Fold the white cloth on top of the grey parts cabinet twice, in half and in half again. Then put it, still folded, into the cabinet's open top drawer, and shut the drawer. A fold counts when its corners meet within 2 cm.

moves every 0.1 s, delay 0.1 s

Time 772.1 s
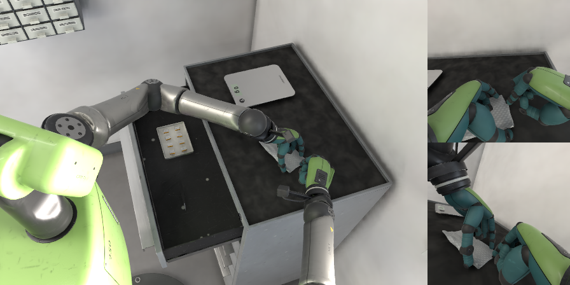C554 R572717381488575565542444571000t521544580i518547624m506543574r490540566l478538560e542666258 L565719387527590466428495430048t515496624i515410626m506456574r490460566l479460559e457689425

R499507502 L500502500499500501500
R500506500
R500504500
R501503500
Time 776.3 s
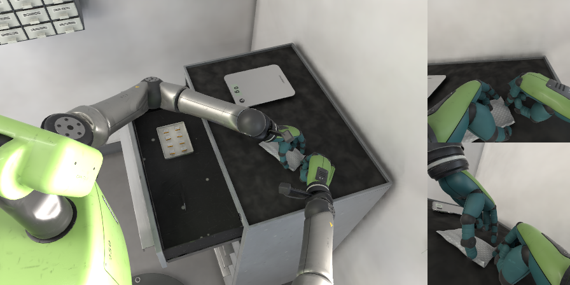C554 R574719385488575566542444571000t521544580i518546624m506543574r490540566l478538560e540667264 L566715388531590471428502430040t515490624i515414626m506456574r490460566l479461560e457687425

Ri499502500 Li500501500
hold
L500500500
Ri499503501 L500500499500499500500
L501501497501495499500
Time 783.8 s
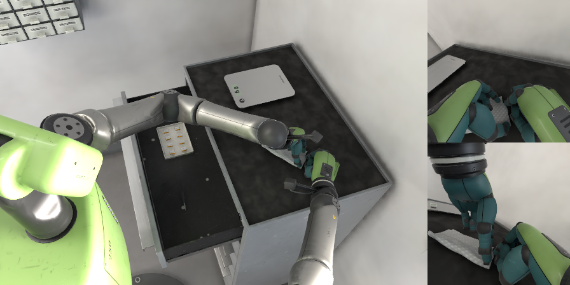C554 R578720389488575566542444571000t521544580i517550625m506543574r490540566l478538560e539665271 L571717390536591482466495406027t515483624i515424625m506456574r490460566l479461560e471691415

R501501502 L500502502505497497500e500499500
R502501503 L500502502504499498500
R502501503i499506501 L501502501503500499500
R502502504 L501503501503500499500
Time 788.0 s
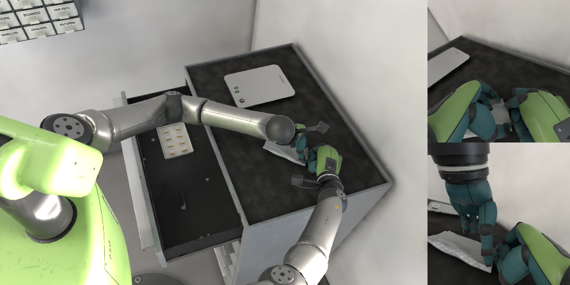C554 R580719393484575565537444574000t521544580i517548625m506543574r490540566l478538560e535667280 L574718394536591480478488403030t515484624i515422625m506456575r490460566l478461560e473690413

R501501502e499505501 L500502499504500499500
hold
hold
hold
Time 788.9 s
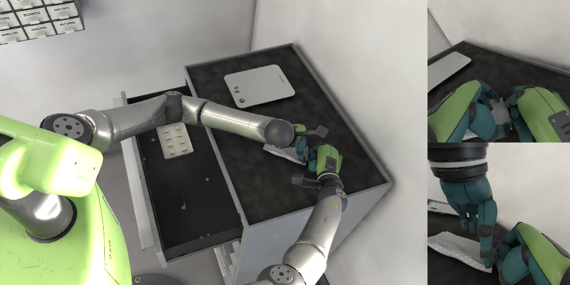C554 R580719394484575565537444574000t521544580i517548625m506543574r490540566l478538560e535668281 L573717395537592484476493403031t515485624i515421626m506456575r490460566l478461560e473690413

R500500501 L495490503508512497500
L496493503508511497500
L497497502505507498500
hold
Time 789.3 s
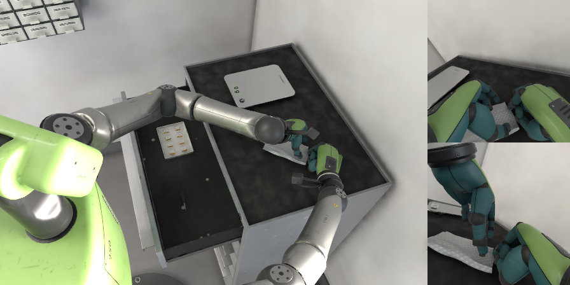C554 R580719394484575565537444574000t521544580i517548625m506543574r490540566l478538560e535668281 L572713396538592489460505408030t515485624i515422625m506456574r490460566l478461560e469688418

hold
hold
L503504501
L505509501
R500501500 L505509500
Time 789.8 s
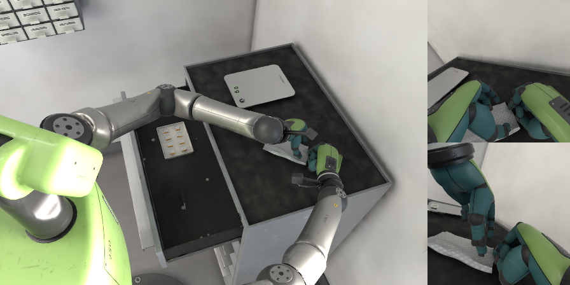C554 R580719394484575565537444574000t521544580i517548625m506543574r490540566l478538560e535668281 L572713396539592489460506409030t515485624i515422625m506456574r490460566l478461560e468688418

L503507500
L501505500
L500504501
L500503502
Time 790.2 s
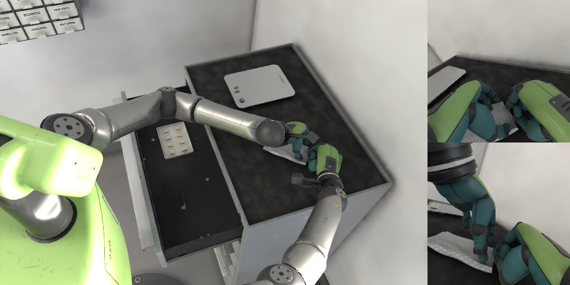C554 R580719394484575565537444574000t521544580i517548625m506543574r490540566l478538560e535668281 L573717396539592489460506409030t515485624i515422625m506456574r490460566l478461560e468689417

L500503502
L500503502
hold
L501501501
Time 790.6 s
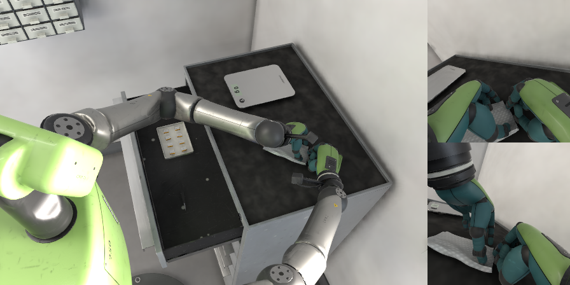C554 R580719394484575565537444574000t521544580i517548625m506543574r490540566l478538560e535668281 L573718397539592488460506409030t515485624i515422625m506456574r490460566l478461560e468690417

hold
hold
hold
L499496499
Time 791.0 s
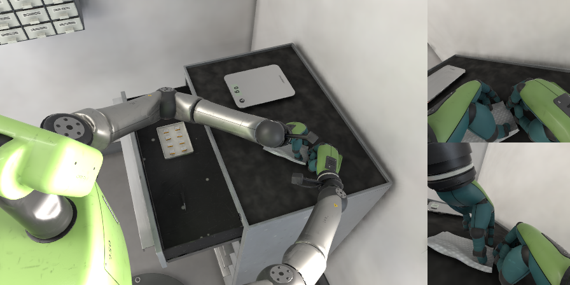C554 R580719394484575565537444574000t521544580i517548625m506543574r490540566l478538560e535668281 L574718397539592489460506409030t515485624i515422625m506456574r490460566l478461560e468690417

L499493499e501494503
L499494497
L499497495
L500500495
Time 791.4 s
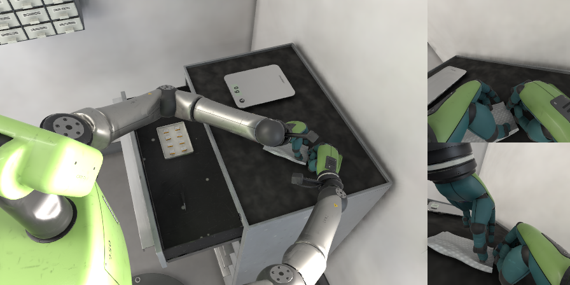C554 R580719394484575565537444574000t521544580i517548625m506543574r490540566l478538560e535668281 L573716396539592489460505409030t515485624i515422625m506456574r490460566l478461560e468688418

L500502498
L500504500
L499503501
L500503501
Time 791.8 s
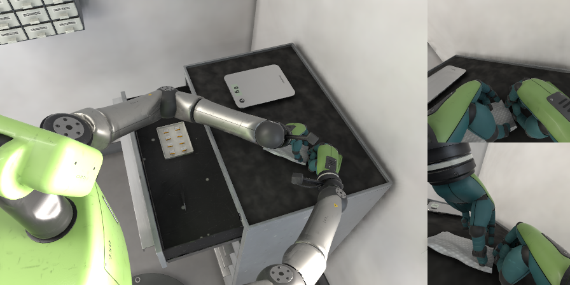C554 R580719394484575565537444574000t521544580i517548625m506543574r490540566l478538560e535668281 L573717395539592489460506409030t515485624i515422625m506456574r490460566l478461560e469689417

L501503501
L501503501
L501502501
hold
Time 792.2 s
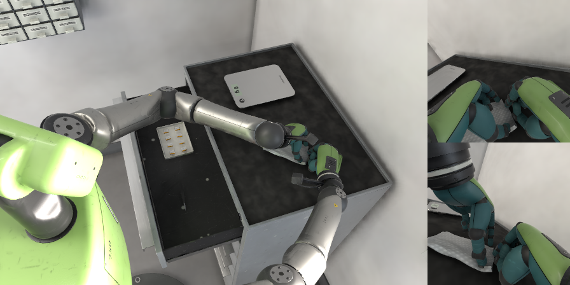C554 R580719394484575565537444574000t521544580i517548625m506543574r490540566l478538560e535668281 L573718396539592488460506409030t515485624i515422625m506456574r490460566l478461560e468689417

L500501500
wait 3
L500501500
R500501501
R501501503e498506502
R501501504e497507504
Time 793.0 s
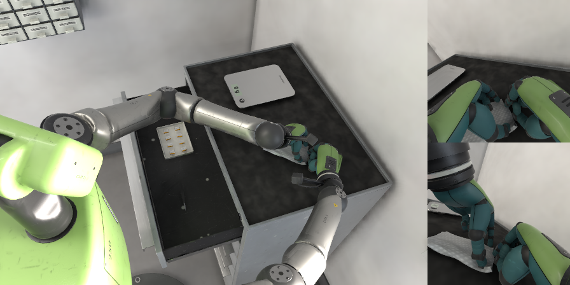C554 R580719394484575565537444574000t521544580i517548625m506543574r490540566l478538560e535668281 L573718396539592488460505409030t515485624i515422625m506456574r490460566l478461560e468689417

R501501503e497505505
R501501503i500501500e497504504
R500501503e497504504
R500501503
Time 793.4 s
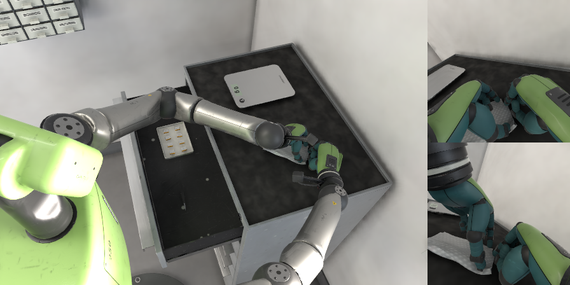C554 R581719395484575565537444574000t521544580i517546624m506543574r490540566l478538560e533670283 L573718396539592488460505409030t515484624i515422625m506456574r490460566l478461560e468689417

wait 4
Ri499504501
hold
Ri499505501 Lt500501501
Ri499506501
R500501500i499506501
Ri499507502 Lt499501500
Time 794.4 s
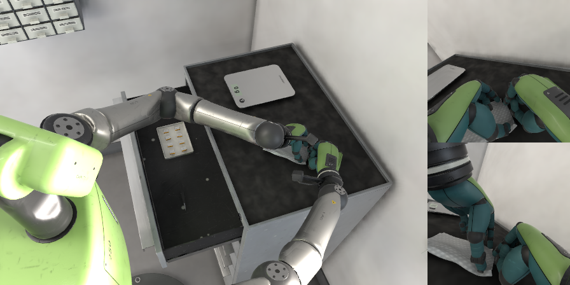C554 R581719396484575565537444574000t521544580i517547624m506543574r490540566l478538560e533671284 L573718396539592488460505409030t515484625i515422625m506456574r490460566l478461560e468689417

Ri499507502 L500501500499500501500t499503500i500498500
Ri499507501 L501502501497500501500
L502502502496500502500t499504500
L501502502495500502500t499504499
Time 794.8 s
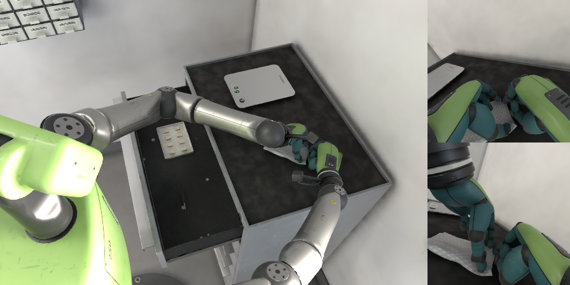C554 R581720396484575565537444574000t521544580i517550625m506543574r490540566l478538560e533671283 L573719396537592486460502409032t515485625i515420625m506456575r490460566l478461560e468689417

L501502501495500502500
L500501502493500503500
L500500503491500504500t500499500
R501501502 L501500503490500505500
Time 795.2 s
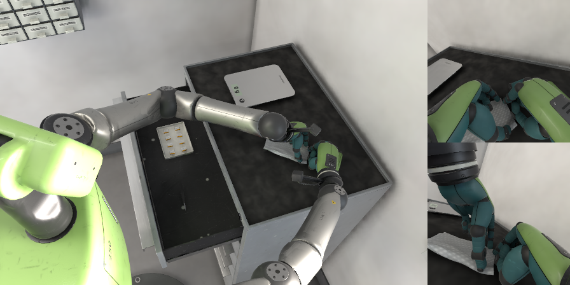C554 R581720396484575565537444574000t521544580i517550625m506543574r490540566l478538560e533671283 L574718396534591477460492409035t514489624i515420625m506456575r490460566l478461560e468689417

L501500502491500505500
R500500502 L500501501494500503500
R500500502i499505501e498505502 L500502500497500502500
R500501503e497506503 Lt500499500
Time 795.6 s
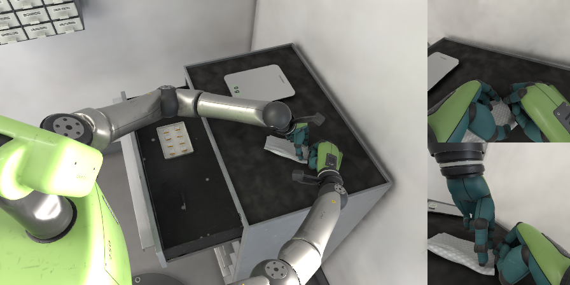C554 R581719396484575564537444574000t521544580i517550625m506543574r490540566l478538560e533671284 L574718397530590467460480410034t515487624i515420625m506456575r490460566l478461560e469688417

R501501502e497504503
Ri499504500
hold
hold
R500497501 L500499499500500500500
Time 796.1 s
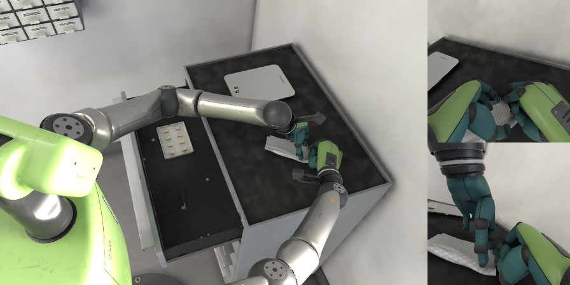C554 R581720397484575565537444574000t521544580i517550625m506543574r490540566l478538560e532673285 L574718397529590467460480410033t515487624i515420625m506456575r490460566l478461560e469688417

R501492500 L499494499502501499500
R505486498i499503500 L496488500505502497500
R510481496i500499500e503494496 L491484502509504496500
R515478493i500499500e502495498 L487483504512506497500
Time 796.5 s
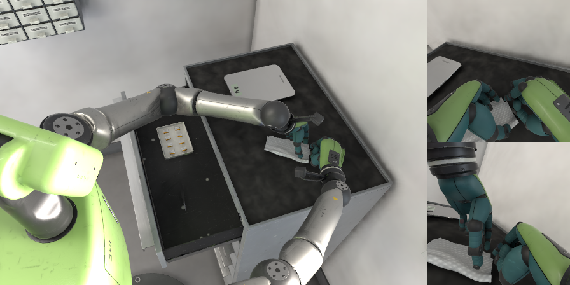C554 R583715397484575565537444574000t521544580i517549625m506543574r490540566l478538560e533670284 L572714397531591471458486410033t515487624i515420625m506456575r490460566l478461560e468687418

R518479491i500499500e501494500 L485483505512508497500
R512486494e500496501 L490489503508505498500
hold
R501500500
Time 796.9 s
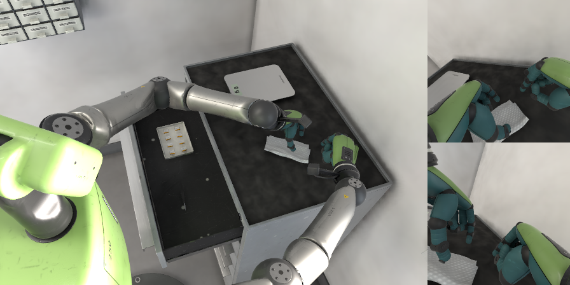C554 R588708394484575565537444574000t521544580i517548624m506543574r490540566l478538560e533668284 L568708399532593482450501413033t515487624i515420625m506456575r490460566l478461560e464685423

hold
hold
R492509503 L507506505496498502500t500497500i500503500
R485517506500500499500 L514512510492495503500t500492500i500509500
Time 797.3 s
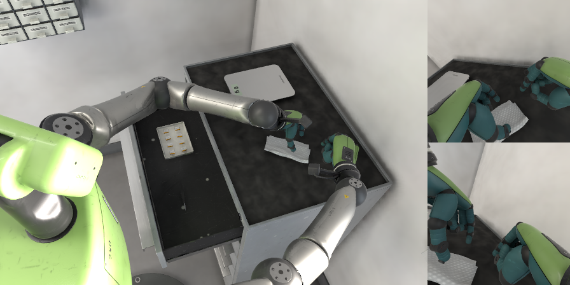C554 R588708394484575565537444574000t521544580i517548624m506543574r490540566l478538560e533668284 L568709399532593482451500413033t515486624i515420625m506456575r490460566l478461560e464685423

R485520507 L514515506490493503500t500495500i500506500e509502493
R489517505 L509515500490494503500t501495499i501505499m500500499r500500499l501500499
R493515503 L505513499493496502500t500499500i500503500m499500500r500499500l501500500
R497512501 L502511500t500497500i500505500m499500500r500500501
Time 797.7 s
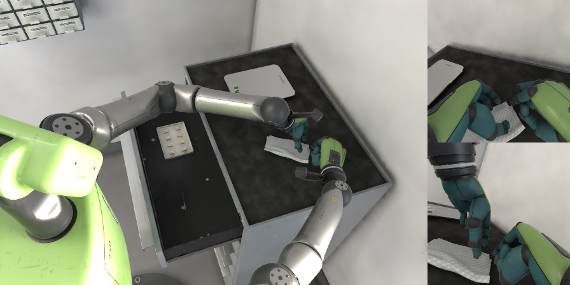C554 R582716397484575565537444574000t521544580i517548624m506543574r490540566l478538560e533673283 L573715400530591471459485410022t515480624i515428625m506456574r490460566l479461559e468686420

R499508501 L501508500m500500501r500500501
R500506500 L500506500t500496500m501500500
Lt500499500i500501500
R500502500 Lt500497499i500504499m500500499r500500499l500500499
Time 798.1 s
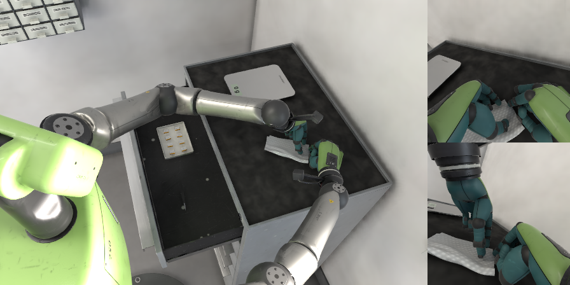C554 R582720397484575565537444574000t521544580i517548625m506543574r490540566l478538560e531675284 L573718400530591470460484410017t515477624i515432625m506457574r490460567l479461560e468687419

Lt500492499i501509498m500500497r500500497l500500498
Lt500491499i501510498m500500497l500500497
Lt500502501i500497501m500500501r500500501l500500501
Lt500504501i499493502
